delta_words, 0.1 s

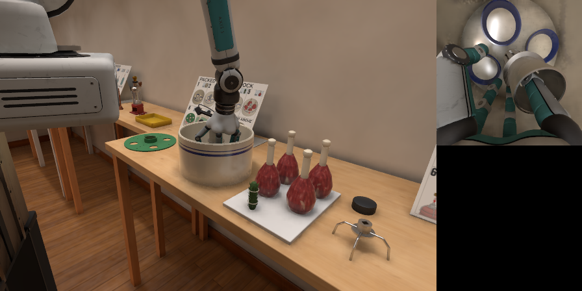R 10 327 787, -8 98 20, 99 7 8, 88, tips 0 -65 146, 24 -3 155, 38 52 146, -13 22 156, -26 -2 155. Base. Camera 1269, 1 36 93, 100 -2 0

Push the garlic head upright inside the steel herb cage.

R down 2 tipaway 0t500500500i500500500m500500500r500499500l500499499 B500500500
